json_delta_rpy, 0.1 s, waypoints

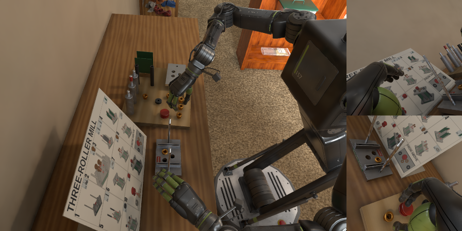R 487 -147 100, 0 0 -100, 90 43 0, 37, tips 15 21 125, 24 73 126, 6 73 126, -10 40 66, -21 39 60. L 581 206 107, 44 -67 -60, -42 44 -80, 96, tips 15 12 123, 21 -106 124, 4 -106 125, -13 -107 122, -28 -104 102. Base. Camera 668 555 839, -14 -65 -74, -99 16 5

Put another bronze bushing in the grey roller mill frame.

{"right": {"position": {"x": -0.2, "y": -0.1, "z": -22.4}, "rotation": {"roll": -0.1, "pitch": 0.1, "yaw": 0.3}, "grip": 0.39, "thumb": {"thumb_x": -0.4, "thumb_y": -0.3, "thumb_z": -0.5}, "index": {"index_x": 0.1, "index_y": 0.6, "index_z": -0.4}, "middle": {"middle_x": 0.0, "middle_y": -0.4, "middle_z": -0.4}, "ring": {"ring_x": -0.1, "ring_y": 0.9, "ring_z": -1.1}, "little": {"little_x": 0.2, "little_y": -0.1, "little_z": 0.1}}, "left": {"position": {"x": 0.3, "y": 0.6, "z": -0.4}, "thumb": {"thumb_x": 0.0, "thumb_y": -0.1, "thumb_z": 0.0}, "index": {"index_x": 0.0, "index_y": 0.1, "index_z": 0.0}, "middle": {"middle_x": 0.0, "middle_y": 0.1, "middle_z": 0.0}}, "base": {"forward": -0.2, "left": -0.4, "turn_left": 0.0}}
